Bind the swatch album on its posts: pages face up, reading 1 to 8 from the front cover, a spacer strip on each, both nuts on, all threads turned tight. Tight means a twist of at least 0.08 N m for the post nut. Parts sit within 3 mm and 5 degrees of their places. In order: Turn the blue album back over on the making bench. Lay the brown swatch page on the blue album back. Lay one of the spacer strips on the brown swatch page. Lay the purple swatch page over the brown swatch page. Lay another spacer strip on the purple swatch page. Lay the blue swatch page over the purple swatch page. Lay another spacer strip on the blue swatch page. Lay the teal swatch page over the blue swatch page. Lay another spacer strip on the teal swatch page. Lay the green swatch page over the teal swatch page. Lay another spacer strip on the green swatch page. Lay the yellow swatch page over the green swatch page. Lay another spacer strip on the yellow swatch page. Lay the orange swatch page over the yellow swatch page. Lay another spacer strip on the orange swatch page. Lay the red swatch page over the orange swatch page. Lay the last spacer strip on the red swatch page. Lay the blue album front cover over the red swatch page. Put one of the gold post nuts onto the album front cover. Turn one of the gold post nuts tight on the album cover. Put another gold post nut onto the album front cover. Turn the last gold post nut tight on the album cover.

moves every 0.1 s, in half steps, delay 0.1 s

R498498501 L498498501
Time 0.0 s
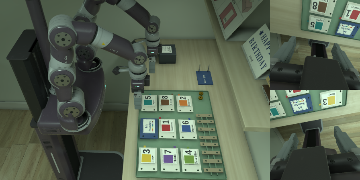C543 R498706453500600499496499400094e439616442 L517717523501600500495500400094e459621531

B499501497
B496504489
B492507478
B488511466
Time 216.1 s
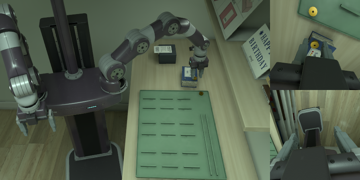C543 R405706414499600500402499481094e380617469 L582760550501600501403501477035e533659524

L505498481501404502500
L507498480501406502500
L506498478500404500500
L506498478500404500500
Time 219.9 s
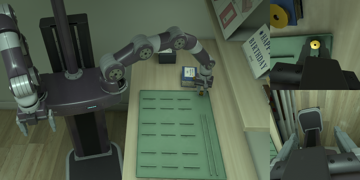C543 R405706414499600500402499481094e380617469 L589779534500600500595500469023e541673517

L497472499500498500500
L492444502500490500500
L487422510500478500500
L475422521501454502500
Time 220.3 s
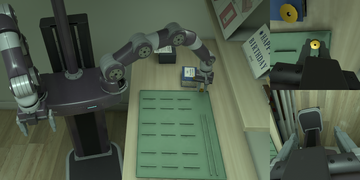C543 R405706414499600500402499481094e380617469 L588771534501600500597499475023e540668517

L464434530501432502500
L458460535500420500500
L454484540498412501500
L452498541499408503500
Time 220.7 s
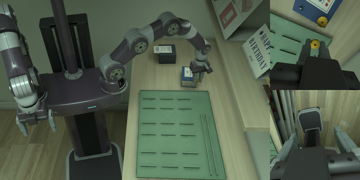C543 R405706414499600500402499481094e380617469 L579759542501600500594499535023e532655520

L452498541501408502500
L454498540503410501500
L456500539501412502500
L462502533501422502500
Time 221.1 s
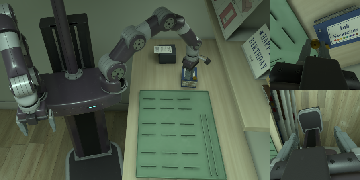C543 R405706414499600500402499481094e380617469 L570760550500600500557500582023e528653525

L467504528501436502500
L478502517502458499500
L488500507502480499500
L494498501500492500500
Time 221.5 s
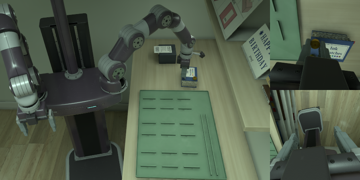C543 R405706414499600500402499481094e380617469 L564761556501600500518500598023e525652529

L497498499
hold
hold
L508500498
L518504495
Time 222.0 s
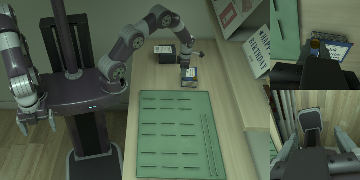C543 R405706414499600500402499481094e380617469 L564761556500600500516500599023e524652529

L518508495502502499500
L513508495
L507506496
L499506498
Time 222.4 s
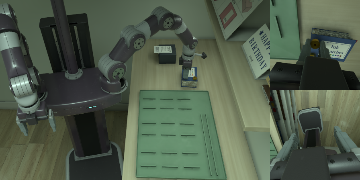C543 R405706414499600500402499481094e380617469 L568763555500600500517500599023e527655528

L497506499
hold
hold
hold
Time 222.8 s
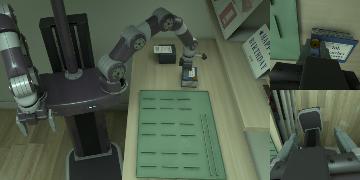C543 R405706414499600500402499481094e380617469 L568764555501600500517500599023e527656529

L499504498
L499508498
L500508500
L497504499500504500500
L497502499500526500500
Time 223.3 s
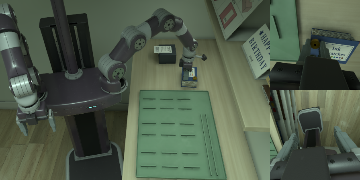C543 R405706414499600500402499481094e380617469 L568766555501600500517500598023e528657529

L497502499500554500500
L496502498500584500500
L496502498500608500500
L496502498500618500500
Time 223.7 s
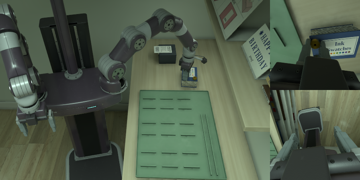C543 R405706414499600500402499481094e380617469 L568766555501600500552499585023e528657529

L495502499500620500500
L496502500500618500500
L496502500500620500500
L497502502500620500500
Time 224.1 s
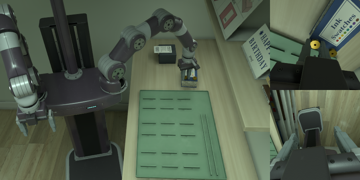C543 R405706414499600500402499481094e380617469 L567766554500600500600500502023e528657529

L497502502500618500500
L497502502500620500500
L497502502500620500500
L498502504500616500500
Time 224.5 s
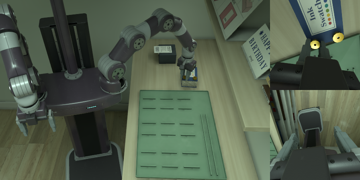C543 R405706414499600500402499481094e380617469 L567766555500600501572500430023e527657529

L499504503500618500500
Re500502500 L499504503500620500500e506500506
L499504503500618500500
L501504502500618500500
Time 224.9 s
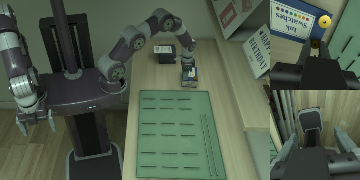C543 R405706414499600500402499481094e380617469 L566766556501600501480501402023e528656530

L501504502500620500500
L503504501500618500500
L502504499500618500500
L502504499500618500500
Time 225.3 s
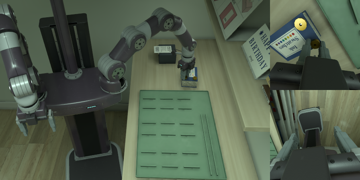C543 R405706414499600500402499481094e380617469 L567766556501600501411501454023e528657530

L502504499500610500500
L501504497500568500500
L499504498500526500500
hold
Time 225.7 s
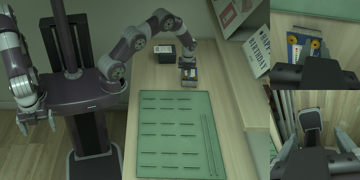C543 R405706414499600500402499481094e380617469 L568766556501600501401501514023e528657530

hold
L498504497500500500510
L498504497500500500509
hold
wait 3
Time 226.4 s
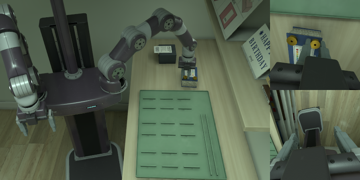C543 R405706414499600500402499481094e380617469 L568766556501600501401501517023e528657530

L499498498500496500500
L497496499500472500500
L496496498500444500500
L496496498500416500500
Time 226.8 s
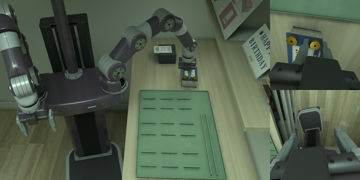C543 R405706414499600500402499481094e380617469 L567766556501600500400501502032e528657530

L498496497500394500500
L498496497500386500500
L498496497500382500500
L499496498500384500500
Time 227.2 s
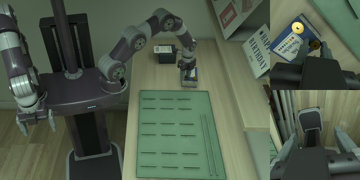C543 R405706414499600500402499481094e380617469 L567766556501600500429501430032e528657530

L501498497500382500500
L499498498500384500500
L497498499500384500500
L497498499500384500500
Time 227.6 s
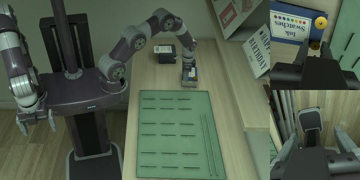C543 R405706414499600500402499481094e380617469 L567766556501600501510501401032e528657529

L499498498500384500500
L499498498500384500500
L499498498500382500500
L497498499500384500500
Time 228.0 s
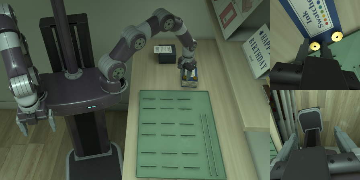C543 R405706414499600500402499481094e380617469 L567766556500600501577500437032e528657529

L497498499500384500500
L499498498500382500500
L499496498500384500500
L499498498500384500500
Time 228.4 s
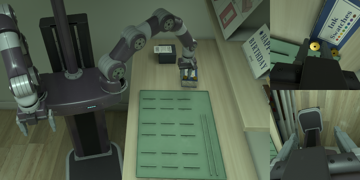C543 R405706414499600500402499481094e380617469 L567766556500600500598500521032e528657529

L497498499502384499500
L497498499502382499500
L499498498500390500500
L499498498500432500500
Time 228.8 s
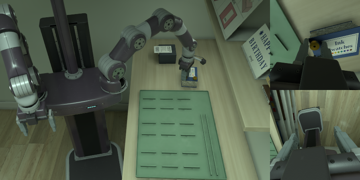C543 R405706414499600500402499481094e380617469 L567766556500600500536500593032e527657529

hold
hold
L499498498500500500500
hold
L499498498500500500481
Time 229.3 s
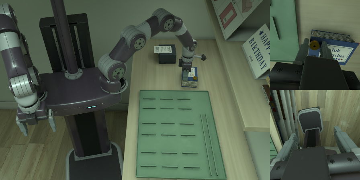C543 R405706414499600500402499481094e380617469 L567766556500600500516500599032e528657529

hold
hold
hold
L497498499500504500500
L497500499500528500500
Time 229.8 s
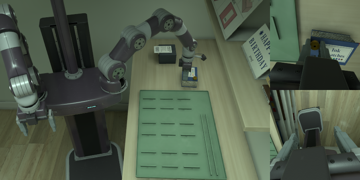C543 R405706414499600500402499481094e380617469 L567766556500600500518500598023e528657529

L499504498500556500500
L499504498500584500500
L499504498500606500500
L499504498500616500500
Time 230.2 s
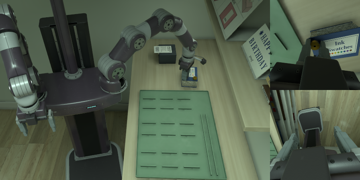C543 R405706414499600500402499481094e380617469 L567766556500600501570500572023e528658529

L499504498499620498500
L499504498500620500500
L499504498500618500500
L499504498500616500500
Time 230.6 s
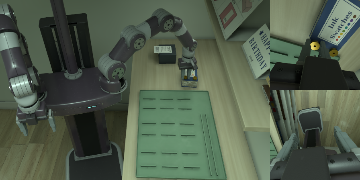C543 R405706414499600500402499481094e380617469 L567766556501600501600500490023e528657529

L499504498500618500500
L501504497498618501500
L501504497498616501500
L501504497500618500500
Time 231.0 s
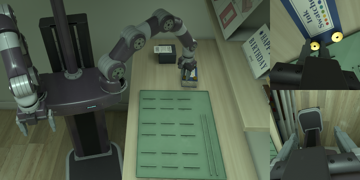C543 R405706414499600500402499481094e380617469 L567766556500600500564500423023e528658529

L501504497499618498500
Re500502500 L501504497499618498500e506498503
L501504497500618500500
L500504496500618500500
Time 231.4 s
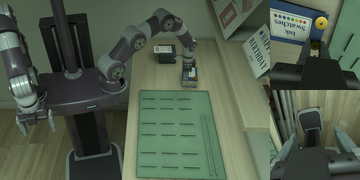C543 R405706414499600500402499481094e380618469 L568766556500600501469501405023e528657529

L500504496499618498500
L498504497500618500500
L498504497500618500500
L498504497498618501500
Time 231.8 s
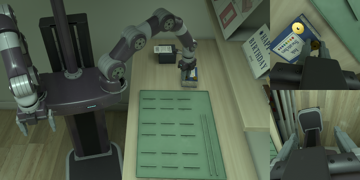C543 R405706414499600500402499481094e380618469 L568766555501600501406501465023e528657529

L498504497500610500500
L498504497500568500500
L498504497498524501500
hold
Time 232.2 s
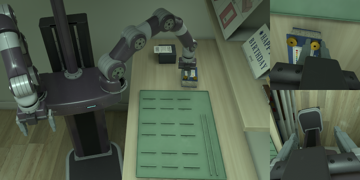C543 R405706414499600500402499481094e380618469 L568766555500600501401500516023e528657529

hold
L498504497500500500510
L498504497500500500509
hold
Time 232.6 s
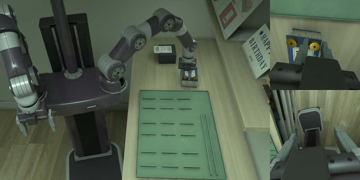C543 R405706414499600500402499481094e380618469 L568767555500600500401500517032e528657529

hold
L497496499500496500500
L497498499500472500500
L500498500500444500500
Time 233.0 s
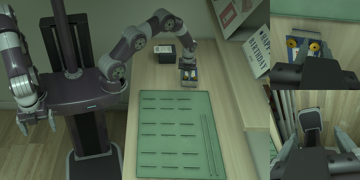C543 R405706414499600500402499481094e380618469 L567767555500600500400500508032e528657529

L500496500500416500500
L499496498500394500500
L497496499502386499500
L498496501502382499500
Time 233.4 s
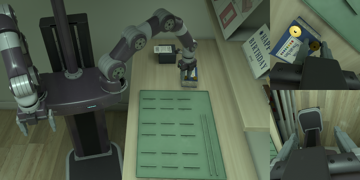C543 R405706414499600500402499481094e380618469 L568766555500600500415500447032e528657529

L500496500500382500500
L499496498500384500500
L499496498500384500500
L497498499500382500500
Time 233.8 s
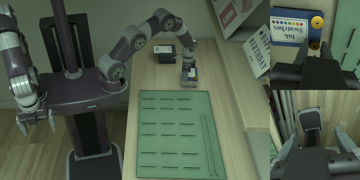C543 R405706414499600500402499481094e380618469 L568766555501600501488501401032e528657529

L498498501500384500500
L500498500500384500500
L499498498500384500500
L496498498500384500500
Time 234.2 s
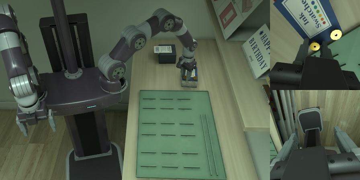C543 R405706414499600500402499481094e380618469 L568766556500600501577500436032e528657529

L497498499500382500500
L497498499500382500500
L497498499500384500500
L499498498500382500500
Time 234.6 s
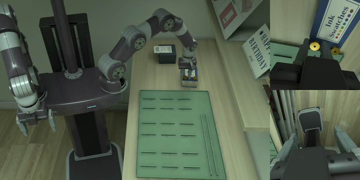C543 R405706414499600500402499481094e380618469 L568766556500600500598500520032e528657529

L499498498500382500500
L498498497502382499500
L497498499502384499500
L497498499500392500500
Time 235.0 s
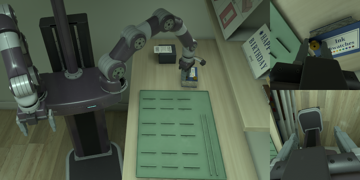C543 R405706414499600500402499481094e380618469 L568766556500600500555499583032e528657529

L499498498500432500500
L499498498500476500500
hold
hold
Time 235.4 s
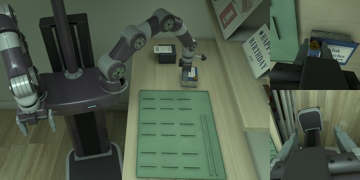C543 R405706414499600500402499481094e380618469 L567766556500600500516500599032e528657529

L499498498500500500481
hold
hold
hold
L499498498502506499500
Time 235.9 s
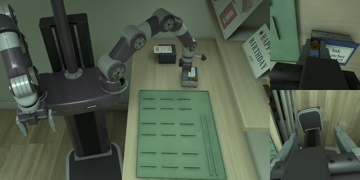C543 R405706414499600500402499481094e380618469 L567766556500600500516500599023e528657529

L499500498502528499500
L499504498500554500500
L499504498500584500500
L499504498500608500500
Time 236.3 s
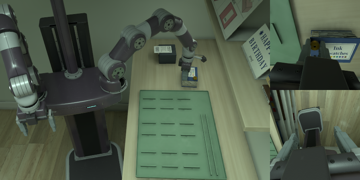C543 R404706414499600500402499481094e380618469 L567766556500600500544500590023e528658529

L499504498500616500500
L499504498500618500500
L499504498500618500500
L499504498500618500500
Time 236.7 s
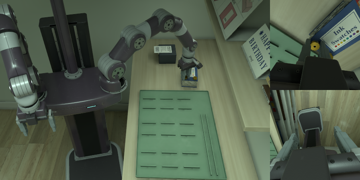C543 R405706414499600500402499481094e380618469 L568766556500600501597500524023e528658529

L499504498500620500500
L499504498498620501500
L499504498498616501500
L499504498499616498500
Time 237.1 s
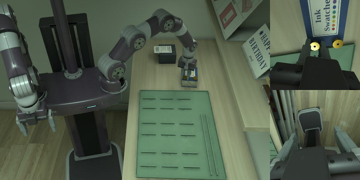C543 R405706414499600500402499481094e380618469 L568766556500600500579500439023e528658529

L501504497500620500500
L501504497500618500500
L499506498500618500500
L499506498500618500500
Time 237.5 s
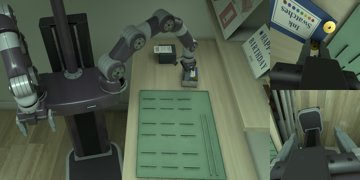C543 R404706414499600500402499481094e380618469 L568766556500600501502501400023e528658529

L498506497500618500500
L498506497500618500500
L498506497498618501500
L496506498498618501500
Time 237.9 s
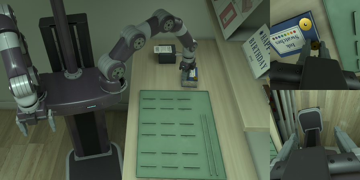C543 R404706414499600500402499481094e380618469 L568766555501600501431501428023e528658529

L496506498500618500500
L496506498500610500500
L497506499498570501500
L497506499498524501500
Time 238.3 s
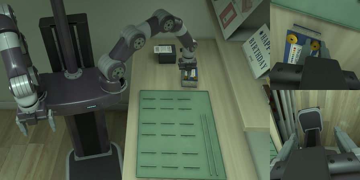C543 R405706414499600500402499481094e380618469 L568766555500600501401500512023e528658529

L497506499500504500500
hold
L499504498500500500510
L499504498500500500509
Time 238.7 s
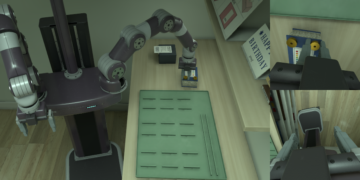C543 R405706414499600500402499481094e380618469 L568766555501600500401500517023e528658529

L497504499
hold
L496496498500496500500
L499496498500472500500
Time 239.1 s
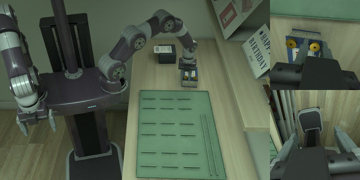C543 R405706414499600500402499481094e380618469 L568767555500600500401500517032e528658529

L500496500500444500500
L500498500500416500500
L500496500500396500500
L499496498500386500500
